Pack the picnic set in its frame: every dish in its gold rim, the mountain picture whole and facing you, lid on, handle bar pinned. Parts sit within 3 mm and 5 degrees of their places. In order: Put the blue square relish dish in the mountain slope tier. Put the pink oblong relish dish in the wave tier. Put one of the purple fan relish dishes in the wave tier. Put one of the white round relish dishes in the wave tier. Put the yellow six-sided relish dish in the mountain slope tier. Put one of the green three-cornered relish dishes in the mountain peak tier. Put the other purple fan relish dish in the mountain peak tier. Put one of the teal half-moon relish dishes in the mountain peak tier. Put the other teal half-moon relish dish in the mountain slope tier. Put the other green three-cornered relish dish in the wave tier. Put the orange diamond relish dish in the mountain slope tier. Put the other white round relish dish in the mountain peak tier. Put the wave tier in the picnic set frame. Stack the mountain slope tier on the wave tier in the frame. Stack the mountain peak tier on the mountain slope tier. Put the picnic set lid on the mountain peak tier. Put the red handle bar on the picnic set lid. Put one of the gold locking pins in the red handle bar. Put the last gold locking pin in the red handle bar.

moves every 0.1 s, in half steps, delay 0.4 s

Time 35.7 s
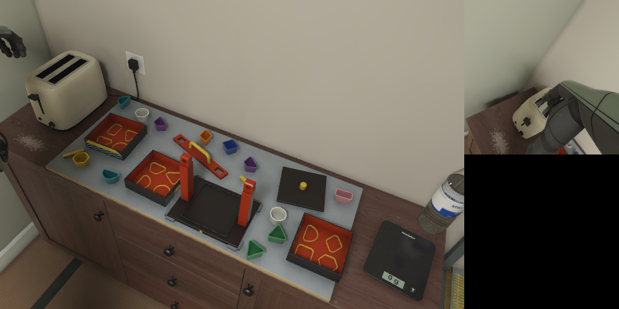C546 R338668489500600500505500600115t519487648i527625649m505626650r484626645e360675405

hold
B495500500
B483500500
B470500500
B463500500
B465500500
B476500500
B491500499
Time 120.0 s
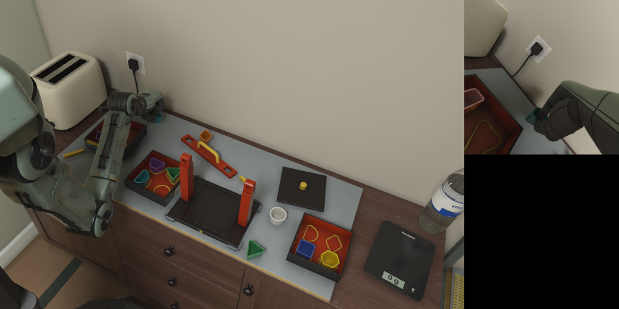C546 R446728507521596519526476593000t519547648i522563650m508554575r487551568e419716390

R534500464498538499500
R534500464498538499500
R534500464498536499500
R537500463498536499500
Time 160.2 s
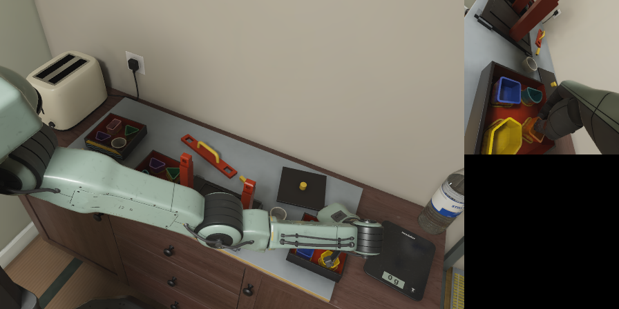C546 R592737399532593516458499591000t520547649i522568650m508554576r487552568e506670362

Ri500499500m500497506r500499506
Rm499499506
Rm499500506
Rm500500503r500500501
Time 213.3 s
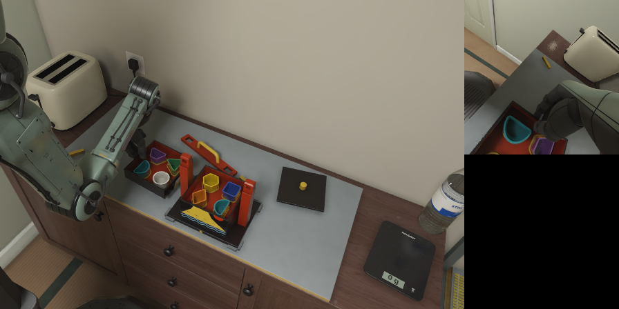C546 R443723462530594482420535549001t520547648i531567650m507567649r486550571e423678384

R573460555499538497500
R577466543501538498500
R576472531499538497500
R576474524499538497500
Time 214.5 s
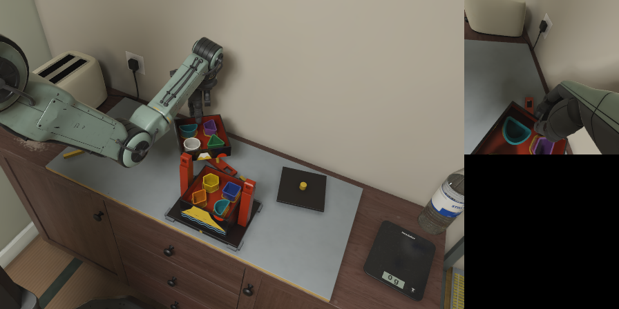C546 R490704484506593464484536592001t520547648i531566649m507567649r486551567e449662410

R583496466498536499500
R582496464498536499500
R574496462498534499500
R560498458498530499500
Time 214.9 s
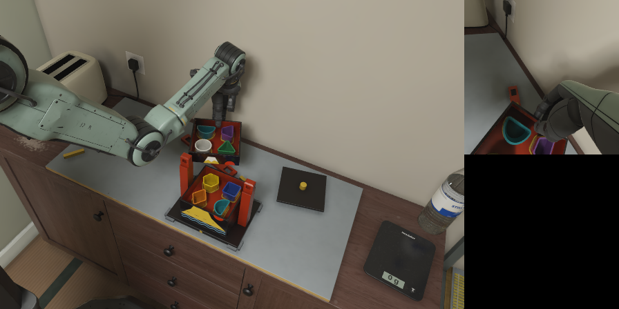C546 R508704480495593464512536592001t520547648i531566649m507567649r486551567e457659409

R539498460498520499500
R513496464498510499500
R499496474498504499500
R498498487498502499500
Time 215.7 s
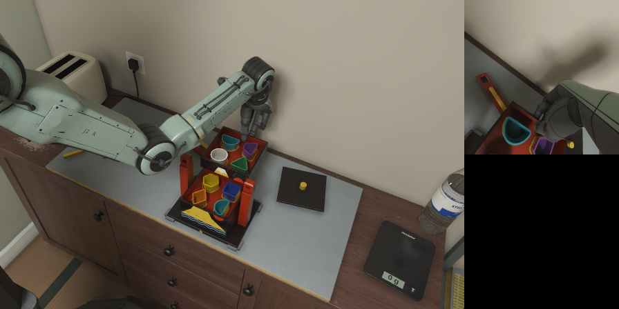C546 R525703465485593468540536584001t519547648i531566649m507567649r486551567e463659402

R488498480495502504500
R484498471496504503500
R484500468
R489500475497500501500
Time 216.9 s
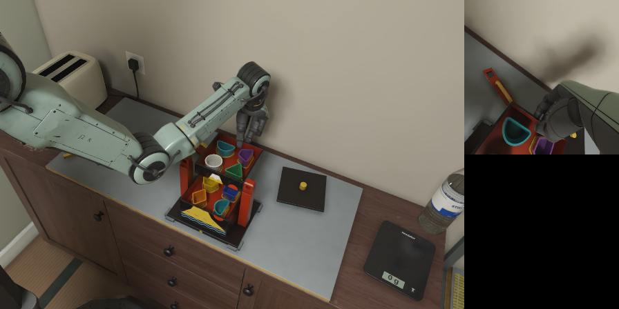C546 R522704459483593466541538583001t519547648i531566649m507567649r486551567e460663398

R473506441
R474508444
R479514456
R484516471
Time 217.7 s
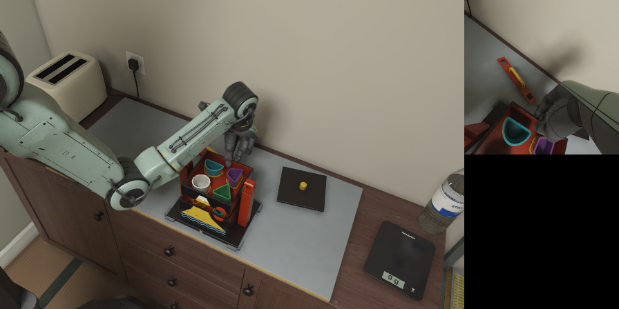C546 R513708439483593467541537583001t520547648i531566649m507567649r486551567e449673385

R499502502
R497506501500500500500
R498510499t502524490i497487495
R500508500
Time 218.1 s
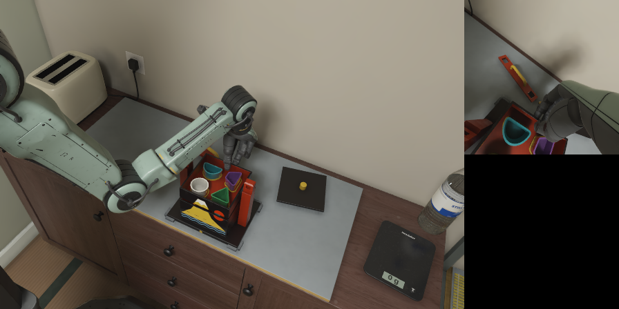C546 R513708439483593467541538583001t519547648i531566649m507567649r486551567e448673385

R500508500
R500506500
R500504500
hold
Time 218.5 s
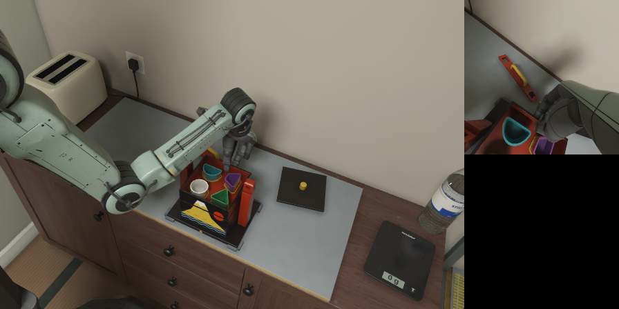C546 R513710439483593467541537583001t519546648i530566650m507567649r486551567e448673384

hold
R500502500500500500500t501513496i499493498m500494498
Rt500501500i500500501m500499500
Rt500499500i500501500m500501500
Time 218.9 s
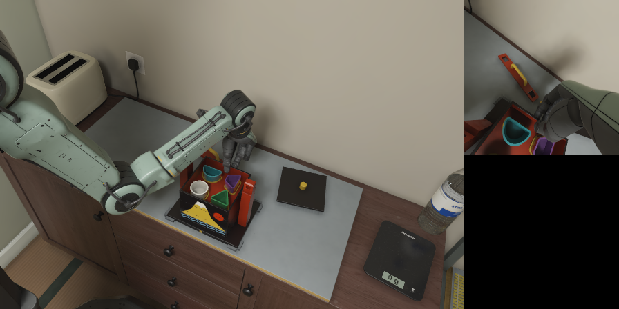C546 R513711439483593467541537584001t519546648i530566650m507567649r486551567e447673384

Rm500501500
Rt500500499i500501499m500502500
Ri500502500m500502500
Rt500497500i500505500m500505500
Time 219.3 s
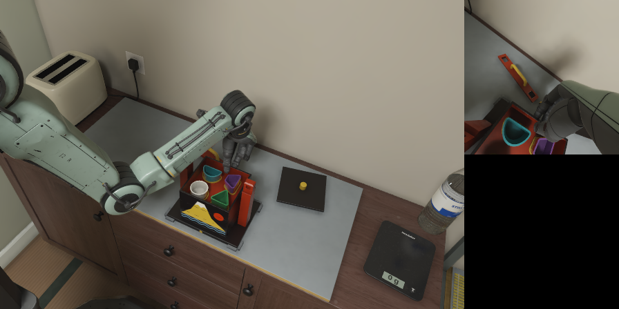C546 R513711439483593468541536584004t519544649i530567650m507567649r486551567e447673384

Rt500496500m500504500
Rm500502500r500500501
Rr500498506
Ri500501500m501500500r500497508
Rm501501500r500497508
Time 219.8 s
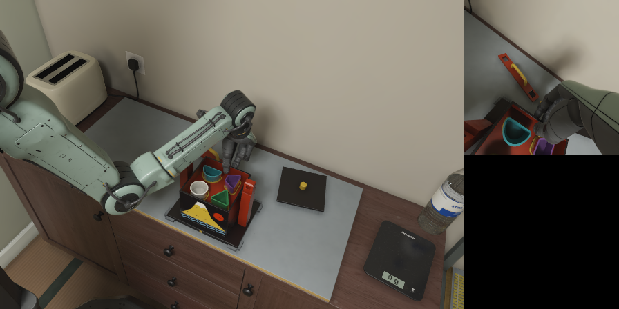C546 R513712439483593467541537584010t519542648i530571650m507571649r486551567e447673384

Rr500499506
Rr500500504
Rr500501503
R500490500t500495500i500505500m500504500
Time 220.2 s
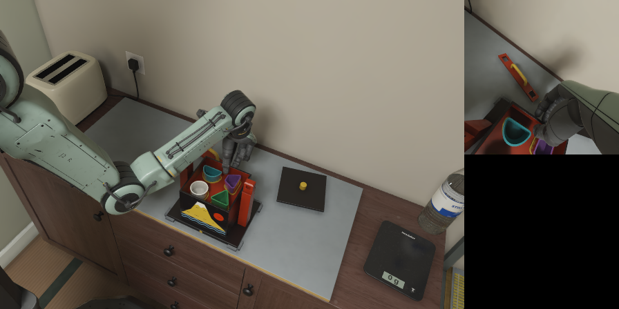C546 R513712439483593467541537584014t519540648i530573650m508573649r486549574e447673384

R500470500t500491500i500508500m500508500r500500501
R511456501501504498500t500489500i500511500m500511500
R532456504504512497500
R555472508506520497500
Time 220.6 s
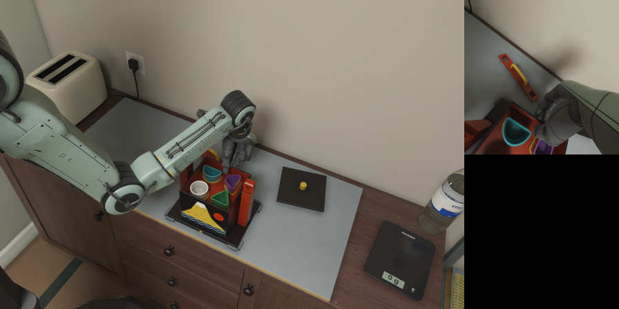C546 R513712439483593467541537584014t519540648i530573650m508573649r486548579e447673384

R578498512510528494500
R590518512512532491500
R590524512513532489500
R586528510511532488500
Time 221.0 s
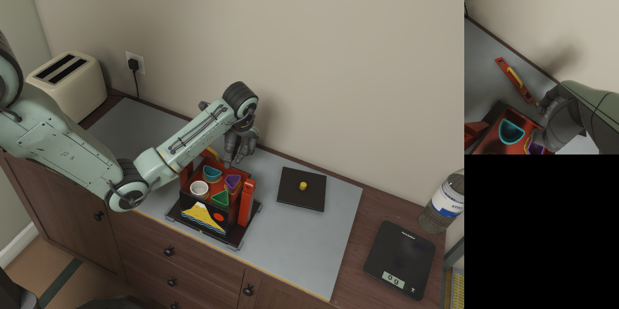C546 R517703440483594470546534582037t519528648i530584650m508585649r486548580e453671386

R586532507512532486500
R587534508512532484500
R587536508509532484500
R586538510509532484500
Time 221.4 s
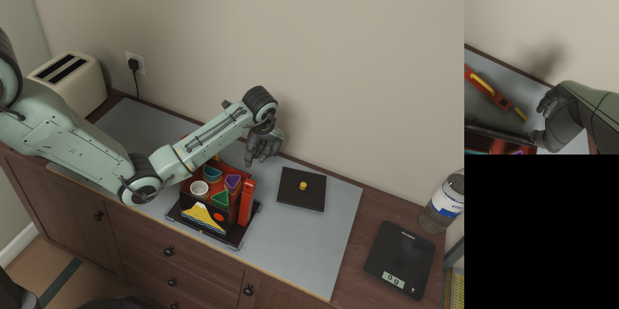C546 R536706443482597482566525571038t519528648i530585650m508585649r486548580e460667387

R585542509510532483500
R578544507508532482500
R572546506507528483500
R560548508505522487500
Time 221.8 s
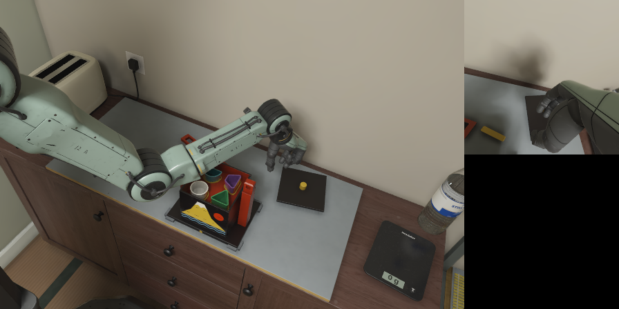C546 R556714445488599493583514554038t519528648i530585650m508585649r486548580e466663389

R536548504501514489500
R515542502501508494500
R502526501
hold
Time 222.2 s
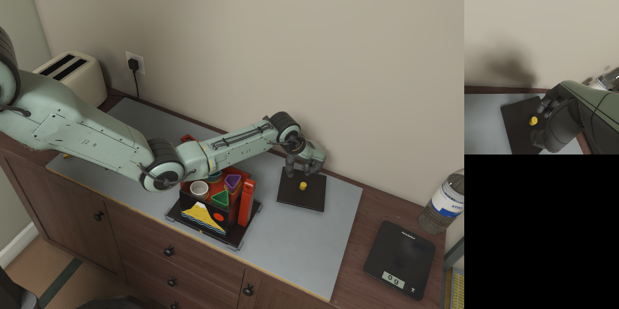C546 R573724447498600500594502535038t519528648i530585650m508585649r486548580e473657392

hold
hold
R500500500
hold
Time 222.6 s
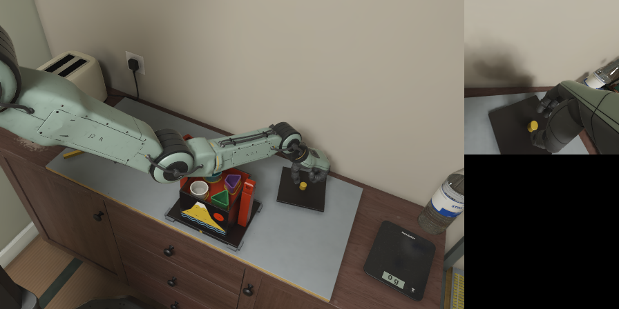C546 R577731448501600500595499530038t519528648i530585650m508585649r486548580e475655394

R500512500t501503500i500497500m500497500
R503530499498500499500t501504500i500496500m500496500
R504534500
R502530501t500503500i500496500m500496500
R500522500i500496500m500496500
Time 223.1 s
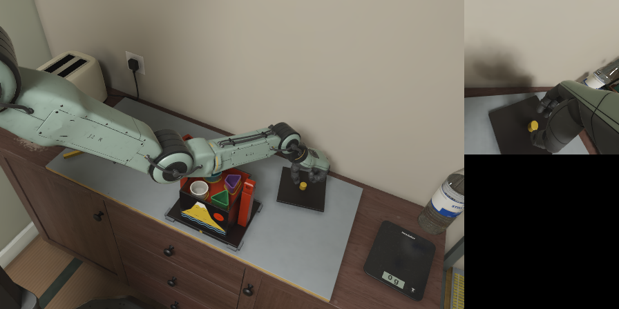C546 R577731448501600501595498530038t519528648i530585650m508585649r486548580e475655394

R500510500t500502500i500496500m500496500
Rt500503500i500496500m500496500
Ri500496500m500496500
Rt500503500i500496500m500496500
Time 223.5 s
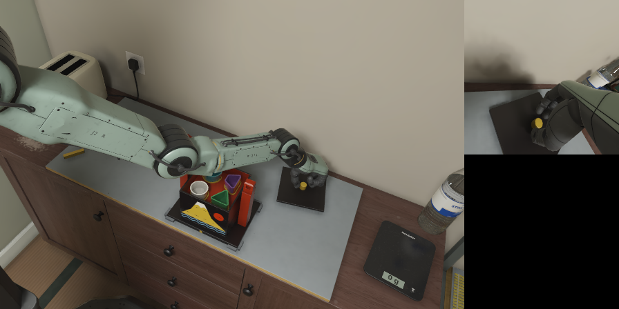C546 R577738448501600500595499530029t520532648i530580650m508580649r486548580e478652396

Rt500503500i500496500m500496500
Rt500504500i500496500m500496500
Rt500504500i500496500m500496500
Rt500504500i500496500m500496500
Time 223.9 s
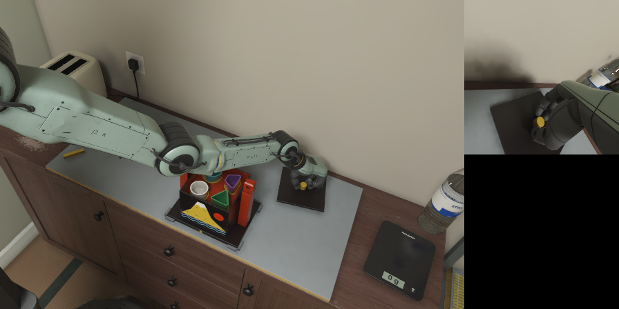C546 R577738448502600500595498530022t520534648i530575650m508575649r486548580e478651396

Rt500501500i500499500m499500500
Rt501510497i499496498m499497498r500500498
R498496499t501518494i499492497m499493496r500500496
R498482499t502523493i498490496m500491496
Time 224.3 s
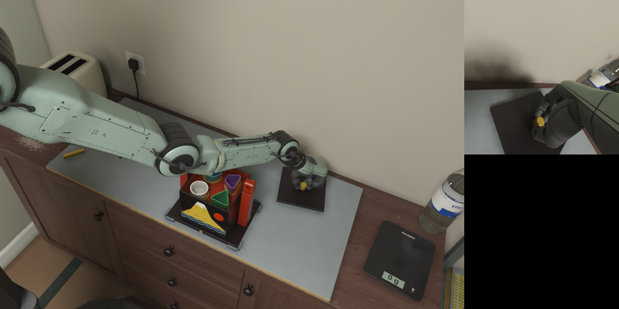C546 R577738448502600500595498530015t520536649i531570650m508570650r486548580e478651396

R498460499501496498500t502520493i498489496r500500496
R492442498500494500500t502520493m500491496r500500497
R487444495500492500500i498488496r500500497
R486454492500490500500r500501497
R490472494499492502500m499490496r500501497
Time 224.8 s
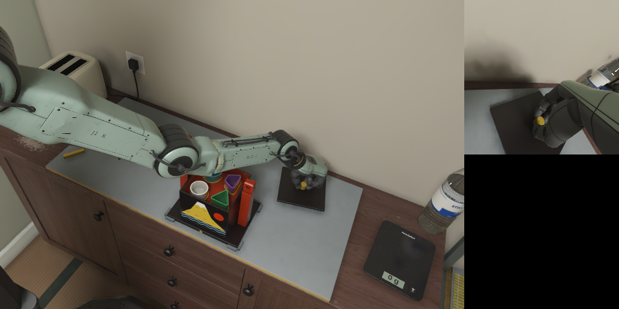C546 R577736448502600500595498530011t520539648i531570650m508570649r486548576e476654394

R497488498
Rr500501497
hold
hold
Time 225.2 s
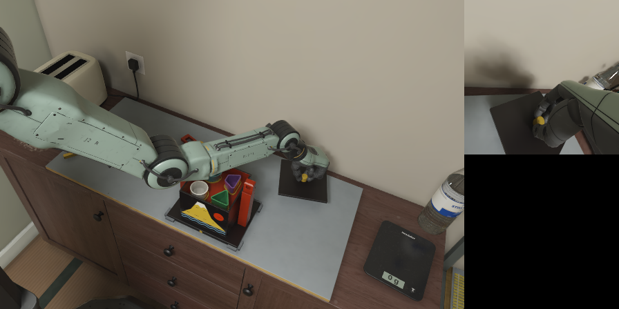C546 R574725446502600500593498536011t520539648i531570650m508570649r486549572e471659391

R500500500m500491496r500502499
Re500488500
Re502476501
Re503466502
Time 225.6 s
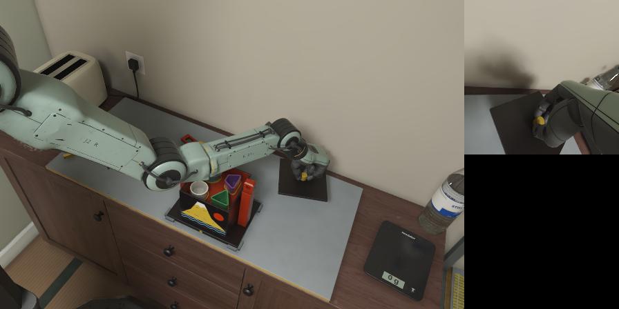C546 R574725446501600500593499537011t520539648i531570650m507569649r486550569e471659391

Re503462502
Re505460503
Re505460503
Re505464503
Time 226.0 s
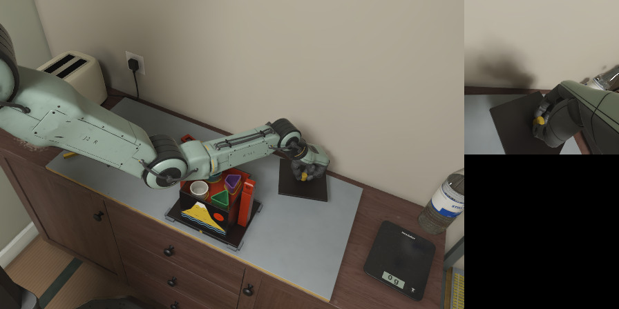C546 R574725446501600500593499537011t520539648i531570650m507569649r486552568e472654391

R500496500e503472502
Re502482501
hold
hold
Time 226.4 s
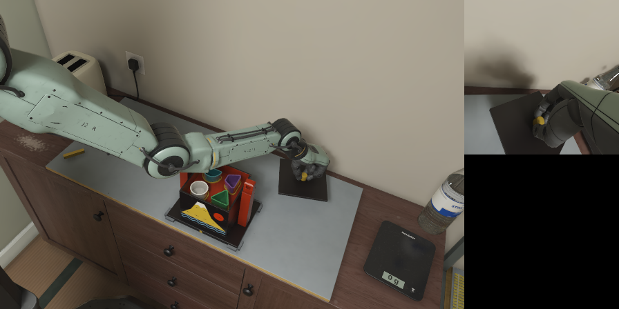C546 R574725446501600500593499537011t520539648i531570650m507569649r486552568e474646392

hold
hold
R490480494500494500500
R478460490500486500500
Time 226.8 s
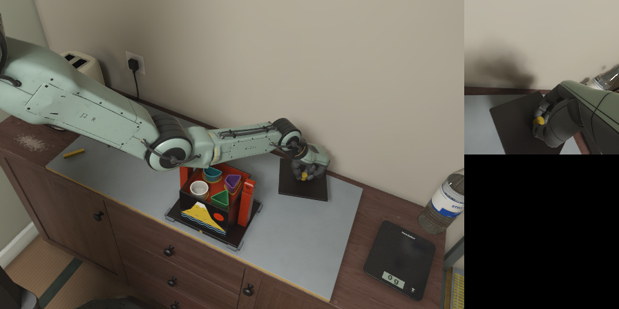C546 R574725446501600500593499537011t520539648i531570650m507569649r486552568e474643392

R469444485502478501500
R464436482502474501500t501519494i498487495
R461430480500472500500
R456426480499468502500
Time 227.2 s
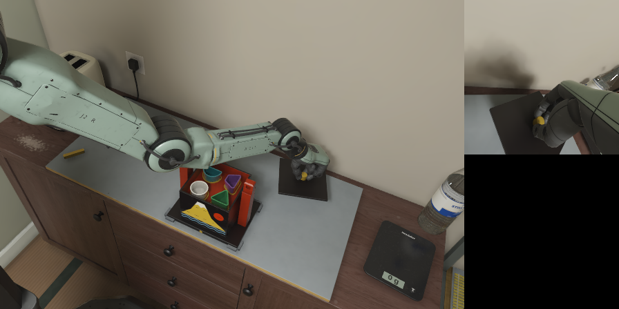C546 R573722446502600500592499540011t520539648i531570650m507569649r486552568e471647390

R450424479499462502500
R447426475501462503500
R445430476500462504500
R444434478498462503500
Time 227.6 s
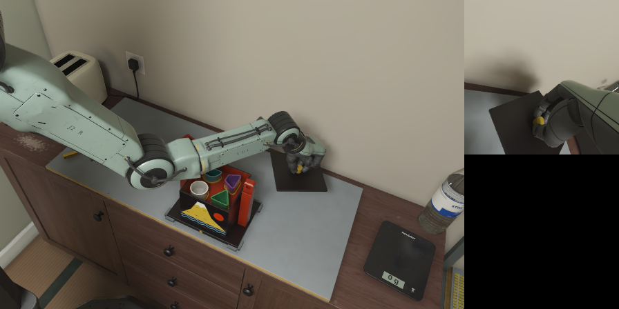C546 R565708442502600500582498557011t519539648i531569650m507569649r486552568e463654383

R439442477499462502500
R436450475501462503500
R430456474501462503500
R422464475499460502500
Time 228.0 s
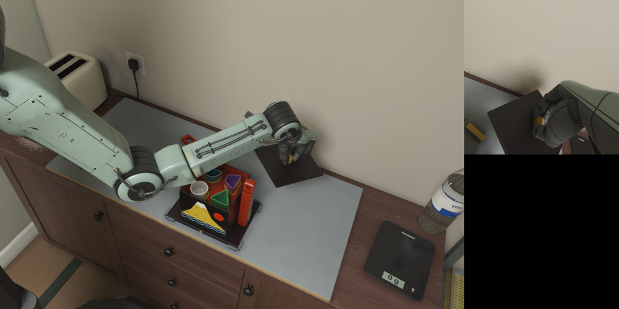C546 R553692437501600500563499578011t519539648i531569650m507569649r486552568e460656379

R416470474499460502500
R410480472500462504500
R406488472500462504500
R401496472499462502500
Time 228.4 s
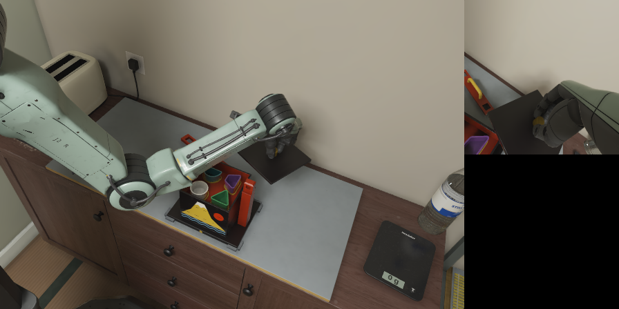C546 R541683432501600501542499591011t519539648i531569650m507569649r486552568e457658376

R405508474499464502500
R422526479501472503500
R446550486501480503500
R474578492t503520493i497488495m500492496
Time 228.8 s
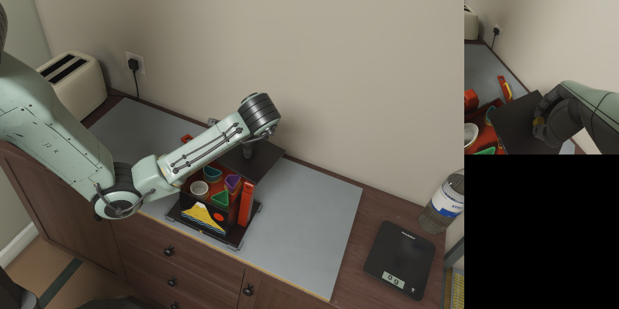C546 R519678426501600501510499599011t519539648i531569650m507569649r486552568e446663371

R493588496
R500574500499500502500
R500548500
R498520499
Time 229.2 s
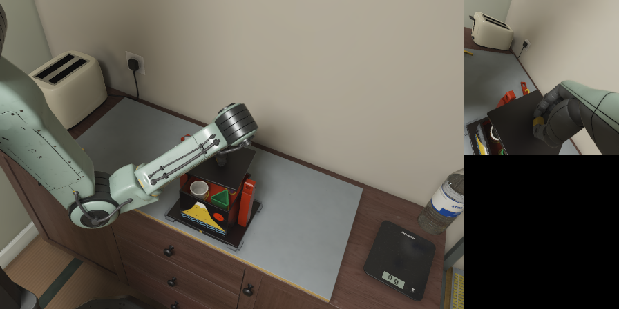C546 R504686422501600502492498600011t519539648i531569650m507569649r486552568e436666368

R498504499
hold
hold
R500500500501506498500
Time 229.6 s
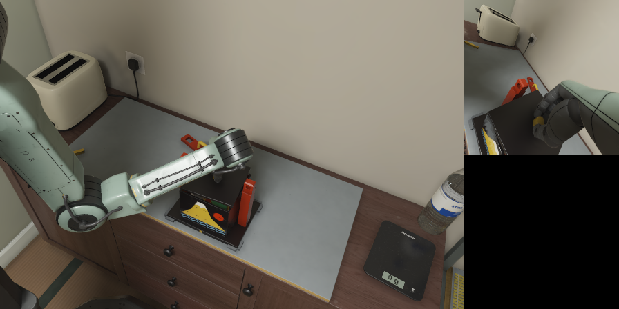C546 R504701421500600501491499600011t519539648i531569649m508569649r486552568e432667367

R500502500504512497500
R499502497504512497500
R499504497501510498500
R500508500
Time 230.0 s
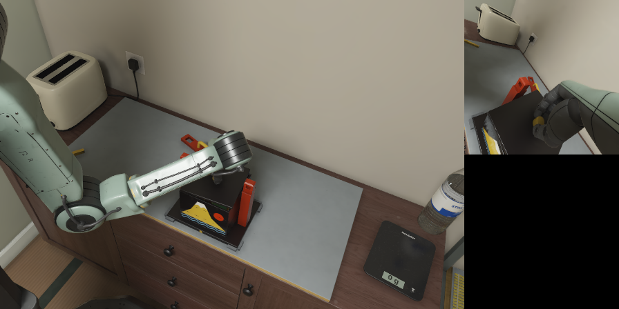C546 R504701421500600501493499600011t519539648i531569649m508569649r486552568e432667366

R499508502
R502504501
hold
hold
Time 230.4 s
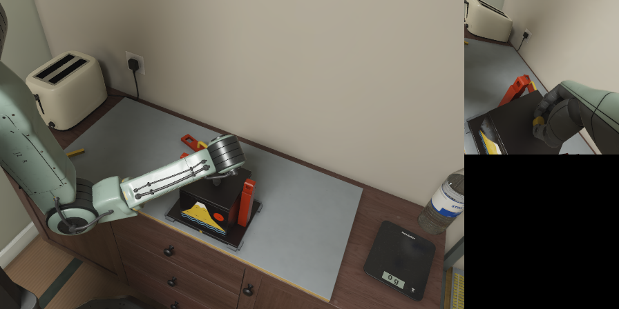C546 R504702421502600503501497600011t519539648i531569649m508569649r486552568e428667365

R498498499
Rt503515496i497490497m500494498
R500500500t501505499i499497499m500498499
Rt500499500i501500500m500501500
Ri501500500
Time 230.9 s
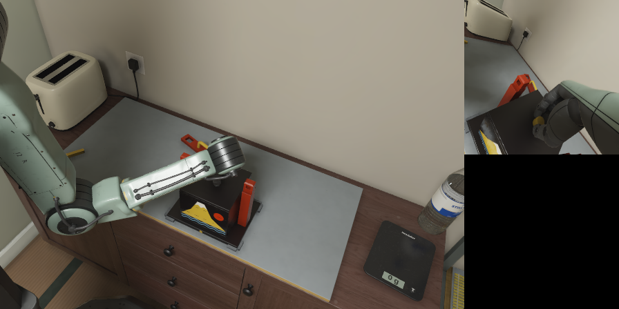C546 R504703421502600503500497600011t519539648i531569649m508569649r486552568e428667365

Ri500501500m500501500
Rt500500499m500501500
Rt500497500i499503500m500503500
Rt500494500i500508499m500509500r500498503
Ri499509499r500497507
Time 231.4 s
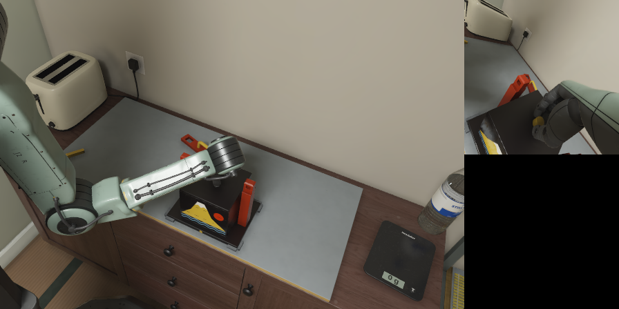C546 R504703421502600503500497600015t519537648i532572650m508571649r486552568e428667365

Rt500497500i500506500r500497508
R500496500t500501501i500502501r500499507
R499478502r500499505
R498462508500502500500i500499500r500500503
R496462536500512500500r500500502
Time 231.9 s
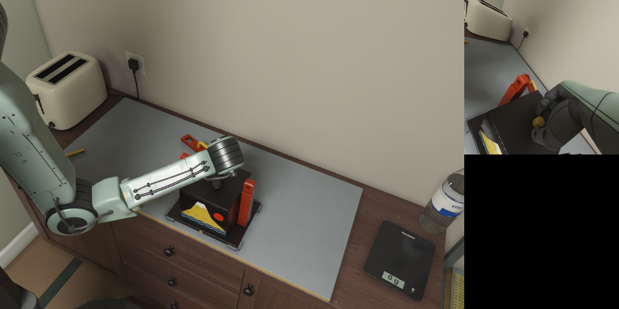C546 R504703421502600503500497600029t519531648i531580649m508580649r487549574e428667365

R494472568499524502500
R490492591499530502500
R489510602500532500500
R488522603500534500500
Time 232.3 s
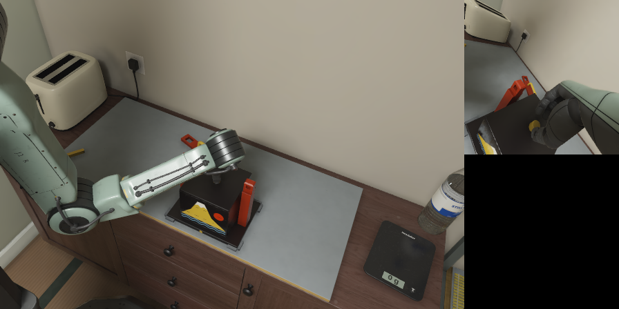C546 R504697425502600503504497600028t519533649i531580650m508580649r487549579e429667366

R487528601500536500500
R486540595503536499500
R485548592503534499500
R485556588503534499500
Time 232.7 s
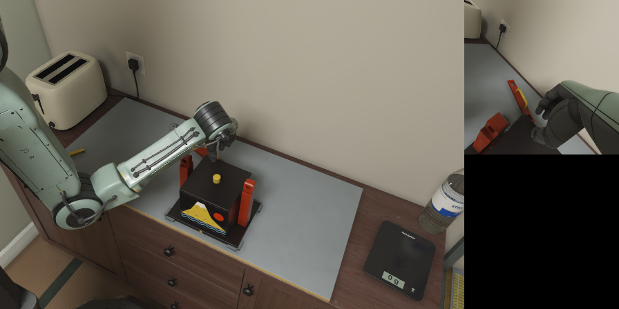C546 R501698446501600501528499596027t519533649i531579650m508580649r486549580e429667370

R483562582504534497500
R483570575504530497500
R486574566504526497500
R491568541504518497500
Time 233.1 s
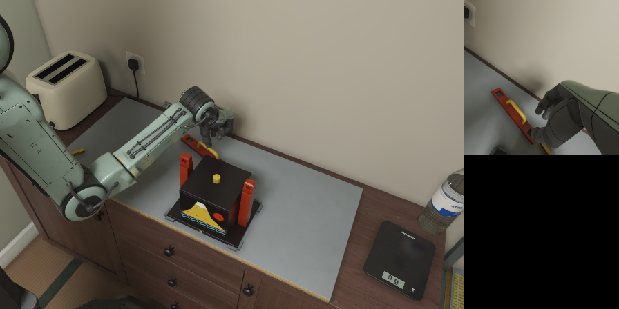C546 R498707466501600500552499585027t519533649i531579650m508580649r486549580e429666376

R495552518
R498530503
hold
R499502497
